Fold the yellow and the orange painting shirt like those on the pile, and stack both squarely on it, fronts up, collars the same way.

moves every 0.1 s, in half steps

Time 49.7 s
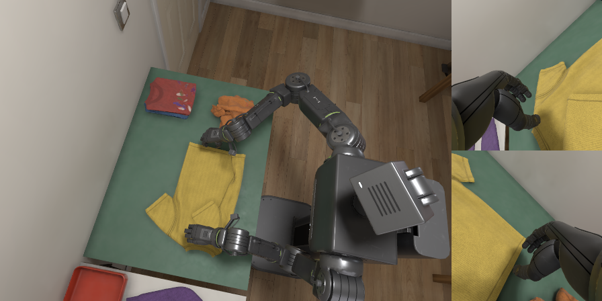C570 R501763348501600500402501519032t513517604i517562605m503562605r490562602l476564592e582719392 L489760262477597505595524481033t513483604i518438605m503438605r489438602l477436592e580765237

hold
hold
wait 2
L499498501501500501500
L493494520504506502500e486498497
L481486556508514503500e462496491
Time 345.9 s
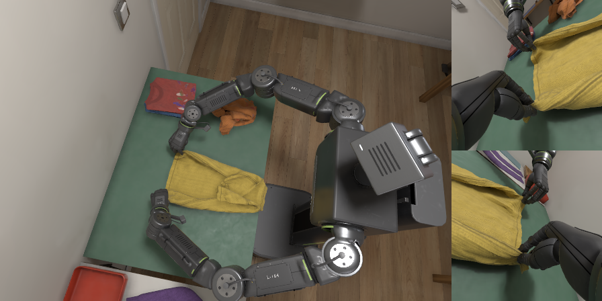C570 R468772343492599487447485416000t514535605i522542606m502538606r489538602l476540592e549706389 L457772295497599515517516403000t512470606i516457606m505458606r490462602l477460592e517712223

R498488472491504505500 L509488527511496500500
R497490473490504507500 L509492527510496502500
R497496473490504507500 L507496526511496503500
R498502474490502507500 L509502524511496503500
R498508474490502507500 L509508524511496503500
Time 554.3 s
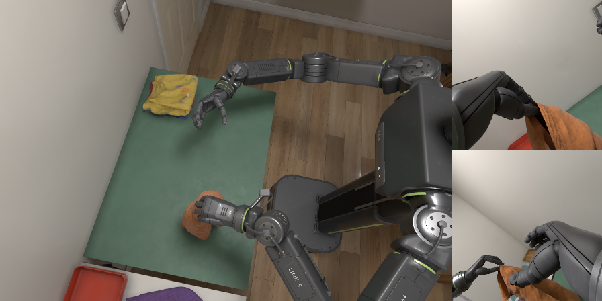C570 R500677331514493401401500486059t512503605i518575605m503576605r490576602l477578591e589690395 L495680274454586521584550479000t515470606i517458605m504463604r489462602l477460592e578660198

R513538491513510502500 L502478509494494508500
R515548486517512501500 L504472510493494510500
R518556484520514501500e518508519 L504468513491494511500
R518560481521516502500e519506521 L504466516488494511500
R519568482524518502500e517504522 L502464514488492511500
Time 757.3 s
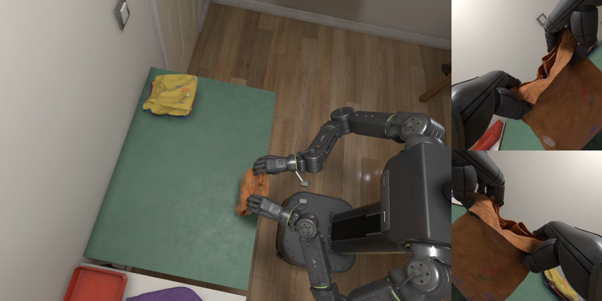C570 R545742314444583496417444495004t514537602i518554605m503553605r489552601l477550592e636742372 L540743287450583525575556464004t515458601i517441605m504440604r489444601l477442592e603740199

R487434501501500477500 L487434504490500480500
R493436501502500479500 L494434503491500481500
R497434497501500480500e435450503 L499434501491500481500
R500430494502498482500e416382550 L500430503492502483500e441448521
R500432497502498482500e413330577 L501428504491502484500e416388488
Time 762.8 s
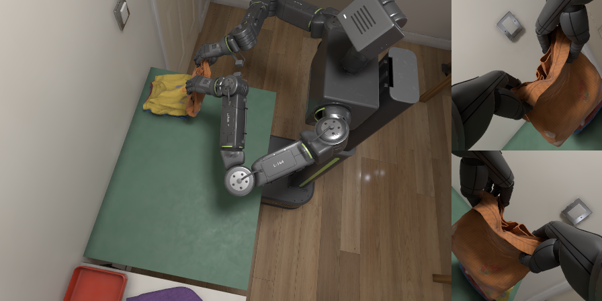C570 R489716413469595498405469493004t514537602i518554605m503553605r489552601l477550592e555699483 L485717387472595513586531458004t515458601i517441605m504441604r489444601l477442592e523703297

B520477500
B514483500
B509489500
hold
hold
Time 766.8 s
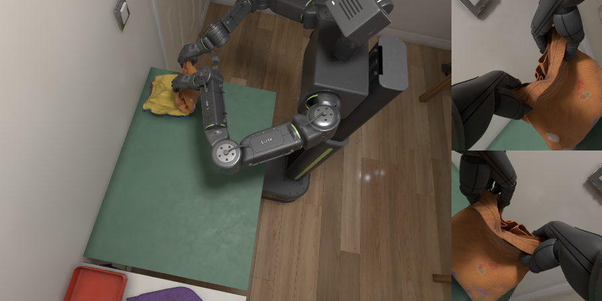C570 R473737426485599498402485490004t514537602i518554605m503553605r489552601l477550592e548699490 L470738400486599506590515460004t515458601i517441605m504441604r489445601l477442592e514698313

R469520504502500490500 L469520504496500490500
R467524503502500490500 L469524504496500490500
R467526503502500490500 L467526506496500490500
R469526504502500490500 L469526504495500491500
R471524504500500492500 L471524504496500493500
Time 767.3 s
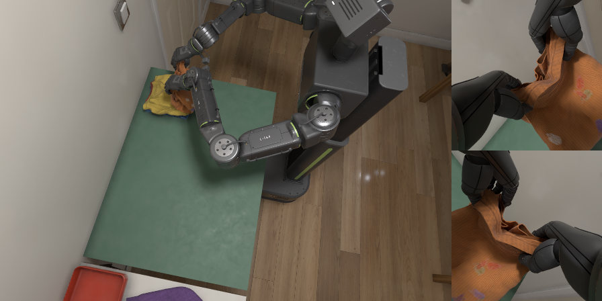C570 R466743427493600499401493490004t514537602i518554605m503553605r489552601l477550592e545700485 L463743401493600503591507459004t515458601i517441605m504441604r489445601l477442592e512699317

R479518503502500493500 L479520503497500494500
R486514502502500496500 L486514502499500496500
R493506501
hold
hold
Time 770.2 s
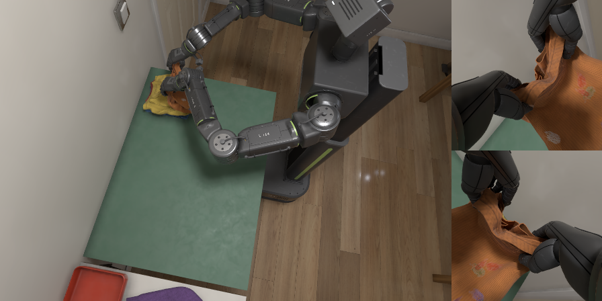C570 R461747428497600500401497490004t514537602i518554605m503553605r489552601l477550592e542701482 L459747401498600501591503459004t515458601i517441605m504441604r489445601l477442592e512699321

R479518500500500494500 L479516503497500494500
R477518502502500493500 L477518502497500494500
R477520502502500493500 L477520502497500494500
R477520502502500493500 L477518502497500494500
R480518502500500494500 L480518502497500494500
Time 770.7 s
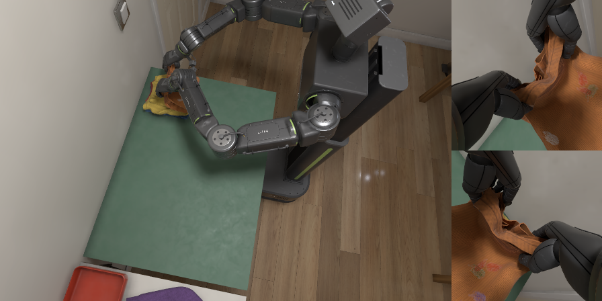C570 R456751429503600501401503490004t514537602i518554605m503553605r489552601l477550592e539701476 L454751402502600499591498459004t515458601i517441605m504441604r489445601l477442592e511700326

R482518501500500494500 L480518502497500494500
R483518502500500494500 L483520502497500494500
R483520502502500493500 L483520502497500494500
R483520502502500493500 L486518502497500494500
R486518502500500494500 L486516502497500494500
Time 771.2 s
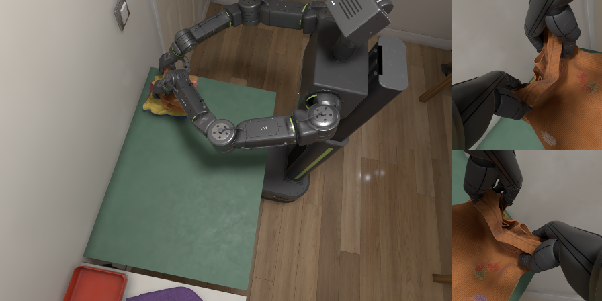C570 R452756429508600501401508490004t514537602i518554605m503553605r489552601l477550592e536702470 L450756402507600497591492459004t515458601i517441605m504441604r489445601l477442592e511701332

R490514501500500494500 L490512501
R494510500 L493510501497500497500
hold
R500500500
hold
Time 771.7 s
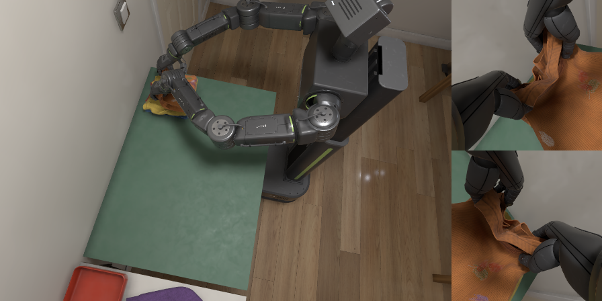C570 R450758429510599501401510490004t514537602i518554605m503553605r489552601l477550592e535703467 L448758403510599496591489459004t515458601i517441605m504441604r489445601l477442592e510702335

hold
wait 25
R501498499500500503500 L500498500501500501500
R499500499500500506500t500506497i499493498m500498499r500503501l500503500 L496498501501500504500t500497498i500506499m500501500r500498501l500498500
R496500498498500507500t499490501i500504500m500507500r500509501l499511501 L494498503503500506500t498514503i500499500m500497501r500493501l499493500
R494500500498500507500t499478502i500511500m500513500r500511501l498516500 L496498504503500506500t498527504i500493501m500493501r500489501l500490500
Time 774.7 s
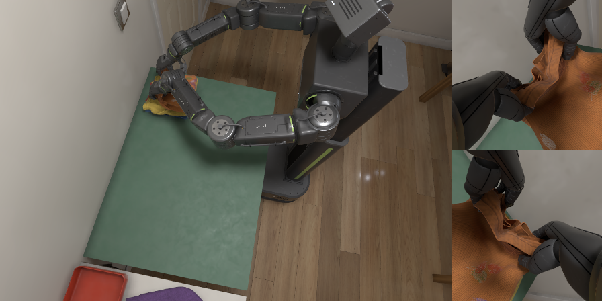C570 R449758429508600501401508490010t513532602i518555605m503556605r489557602l476557593e535703467 L447758403507600497591492459011t514465603i517442605m504439605r489440602l477438592e511702335

R494498500500500508500t499476502i500513500m500513500r500511501l500513500 L496500504504500507500t498528503i500491501m500493501l500491500
R494498500500500508500r500508500l501509499 L494500503
R496498498501500507500t500492500i500504500m500503500 L494500503503500506500t500508500i500497500
R494498497498500507500t500498500 L493498504503500506500
R494500497498500507500 L494498505502500509500
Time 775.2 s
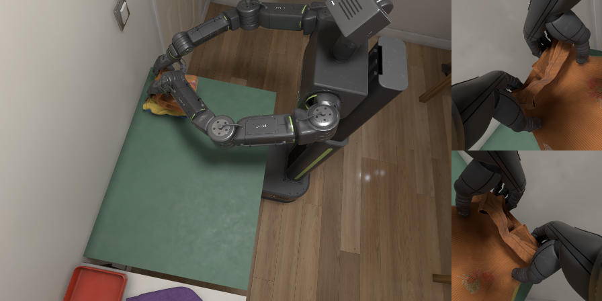C570 R447758429502600500401502489042t513512604i518567605m503567605r489567602l477569592e536704467 L445758404503600499591496459042t513488605i517433606m504433606r489433602l477431592e511702335

R493500498500500508500 L494498503
R494500500500500508500 L496500504503500506500
R496500498500500508500 L494500503503500506500
R496500498 L494500503504500507500
R494498497500500508500 L494498503504498507500
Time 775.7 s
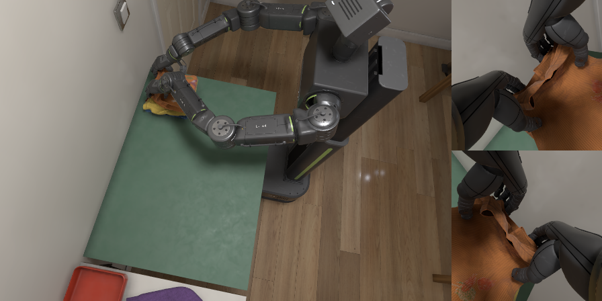C570 R445758429497600500401497489042t513512604i518567605m503567605r489567602l477569592e536705467 L443758405499600501591502459042t513488605i517433606m504433606r489433602l477431592e511703335

R493498498 L494498503503498506500
R496498498500500508500 L496498504503500506500
R497500500 L494498505501500507500
L494498505501500507500
hold
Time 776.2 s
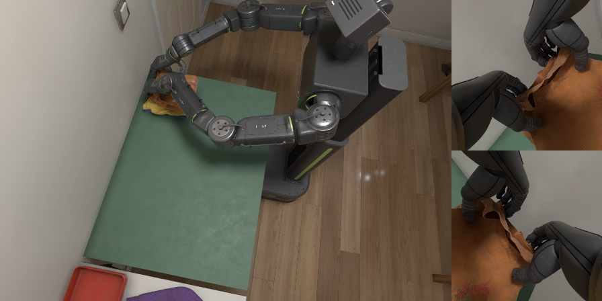C570 R444759428493600499401493489042t513512604i518567605m503567605r489567602l477569592e536706467 L441758406494600503591507459042t513488605i517433606m504433606r489433602l477431592e511704336

hold
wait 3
R501494499501502501500 L500496500500498503500
R499488501501502504500 L497490503501498504500
R496482501500502508500 L493484507502498509500
R491478502500502511500 L490480509504498510500e498488507
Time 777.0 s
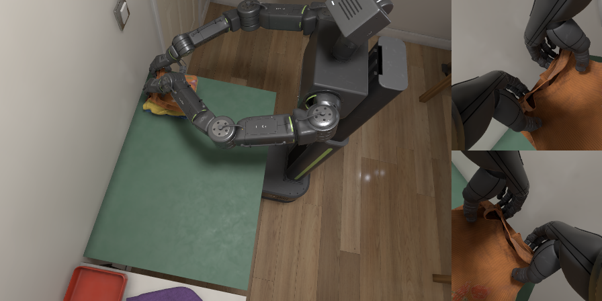C570 R443757429491600499401491489042t513512604i518567605m503567605r489567602l477569592e536705468 L440757406491600504591510459042t513488605i517433606m504433606r489433602l477431592e511704336

R489478502499500514500 L488478508504498513500e497490508
R489480502499500514500 L487480507504500513500
R487484504499502517500 L486484505505498514500
R487488504499502517500 L484488504506498516500
R486490505499500520500 L484490501508498517500
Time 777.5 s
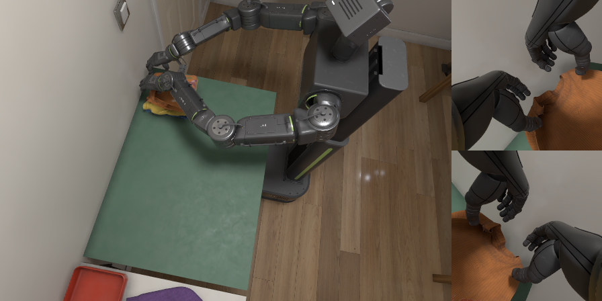C570 R440754429480598498403480490042t513512604i518567605m503567605r489567602l477569592e537706469 L436754408482598508589520460042t513488605i517433606m504433606r489433602l477431592e511703336

R486490505498500521500 L484492501509500519500
R487492504498500521500 L487494501508500520500
R489496502498500521500 L489496502508500520500
R490498504499500520500 L490498501508500517500
R491500502499500520500 L490498501508500517500
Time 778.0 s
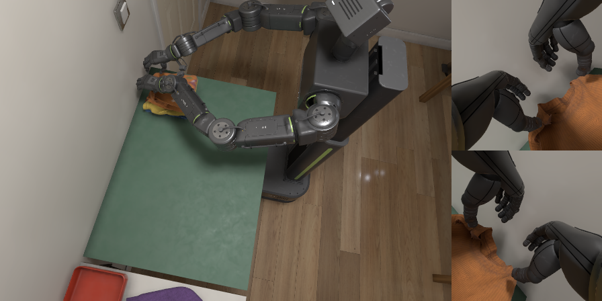C570 R436752430466594497407466490042t513512604i518567605m503567605r489567602l477569592e539709470 L432752409469594514586534462042t513488605i517433606m504433606r489433602l477431592e512706334

R493502504498500518500 L492500500508500517500
R494502503498500518500 L493502501509500519500
R494504503498500518500e507518496 L496504501508500517500
R496504501499500517500 L497504500506502516500
R499502501498500513500 L497502500505500512500
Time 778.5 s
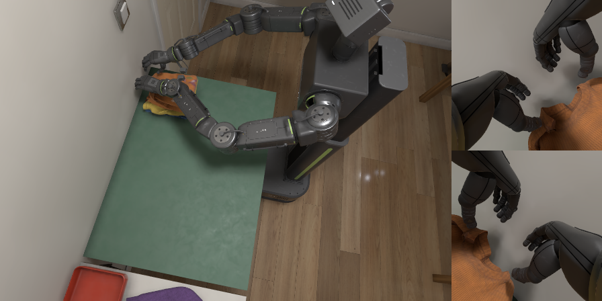C570 R433753431454589496412454491042t513512604i518567605m503567605r489567602l477569592e540713470 L430753409458589519581546464042t513488605i517433606m504433606r489433602l477431592e514711334

R500502500498500510500 L499502499504500507500
L500500500503500506500
hold
hold
hold
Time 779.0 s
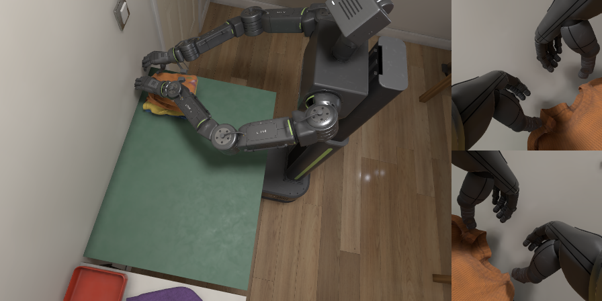C570 R433753431450587495414450491042t513512604i518567605m503567605r489567602l477569592e541715470 L429753409454586520579550465042t513488605i517433606m504433606r489433602l477431592e515713334

hold
hold
hold
R503496500
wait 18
R504492499 L504490499
R507482499 L506482497
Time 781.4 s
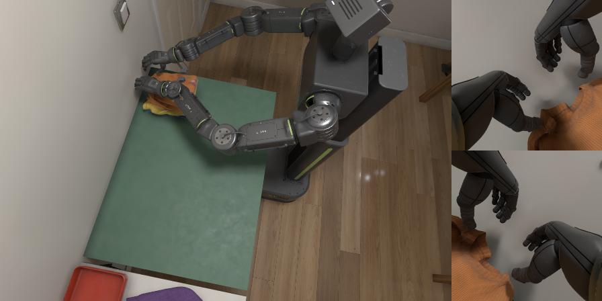C570 R433753431450587495414450491042t513512604i518567605m503567605r489567602l477569592e541715470 L429753409454586520579550465042t513488605i517433606m504433606r489433602l477431592e515713334

R508468500 L507468496499500499500
R513460502500500497500 L509460495e491472487
R515454502 L512454492500500497500
R520450504500500497500 L516452491500500497500
R528452504500500497500 L523452484499500496500
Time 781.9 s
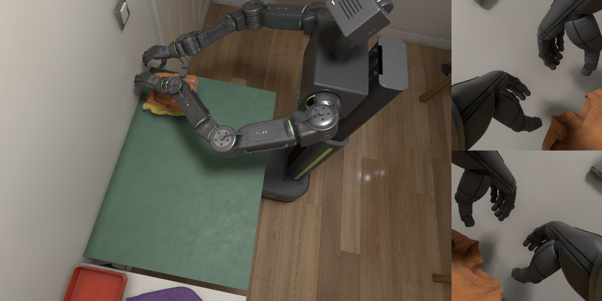C570 R436744431451587495413451491042t513512604i518567605m503567605r489567602l477569592e542711474 L431744408455587520580549465042t513488605i517433606m504433606r489433602l477431592e513709330

R539452510502500496500 L531452474
R557452515502498493500 L543452461497502494500
R571452522500496492500 L556450449496504493500
R587452526500496492500e539470572 L566452439496506493500e514464414
R592456529500496492500e545466573 L574458432495506491500
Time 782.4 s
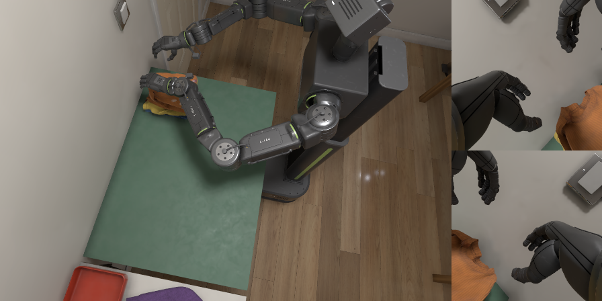C570 R449734435455589495411455490042t513512604i518567605m503567605r489567602l477569592e547707486 L441735398459589519581545462042t513488605i517433606m504433606r489433602l477431592e514703316

R595466530500496492500 L575466431498506491500
R595478530500496492500 L577476433498506491500
R595486527500496492500 L575486437496506493500
R594494525502494493500 L575492440496508493500
R597498525502494493500 L578498440497510494500
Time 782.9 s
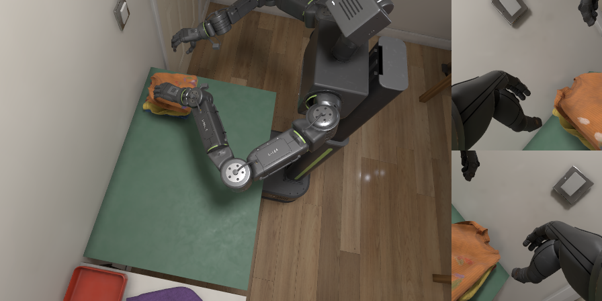C570 R469730441460591494410460487042t513512604i518567605m503567605r489567602l477569592e560702500 L457731384464592519581540457042t513488605i517433606m504433606r489433602l477431592e521698298

R599500526502494493500 L582498438497510494500
R602500526502494493500 L586500437497510494500e556480425
R604500524500494494500 L586500437497510494500e558478430
R601500524500492494500 L585500441497510494500e561476433
R594500522500494494500 L580500445497510494500
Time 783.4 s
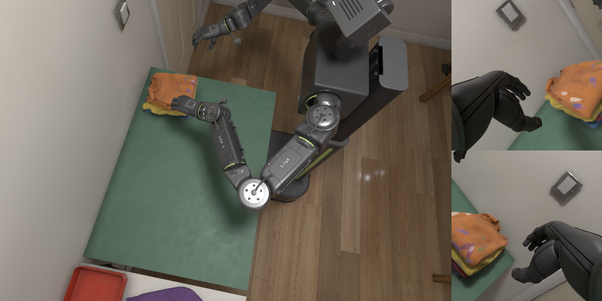C570 R490730446464593493409463482042t513512604i518567605m503567605r489567602l477569592e575700510 L475730372469593519579537451042t513488605i517433606m504433606r489433602l477431592e533695282

R584500521500494494500 L572500451496510496500
R573500517500494494500 L561500457497508497500
R555500512 L545500467497506497500
R538500509 L532500479500504497500
R521500505 L518500487
